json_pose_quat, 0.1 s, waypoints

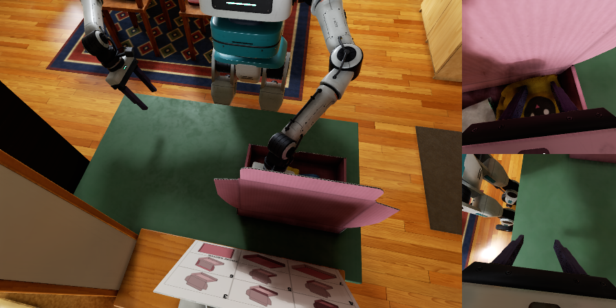R 386 -325 118, 0 38 -93, 100 -3 -2, 81. L 700 178 26, 42 -10 -90, -4 -99 9, 62. Base. Camera 986 180 903, -46 -15 -87, -22 97 -5
{"right": {"position": [0.386, -0.325, 0.118], "rotation": [0.139, -0.705, -0.683, -0.132], "gripper": 0.081}, "left": {"position": [0.700, 0.178, 0.026], "rotation": [0.050, 0.975, -0.009, 0.217], "gripper": 0.062}, "base": [0.000, 0.000, 0.000]}

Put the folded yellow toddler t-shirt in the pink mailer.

{"right": {"position": [0.387, -0.324, 0.117]}, "left": {"position": [0.697, 0.176, 0.034], "rotation": [0.052, 0.975, -0.011, 0.214], "gripper": 0.065}, "base": [-0.001, 0.000, 0.000]}
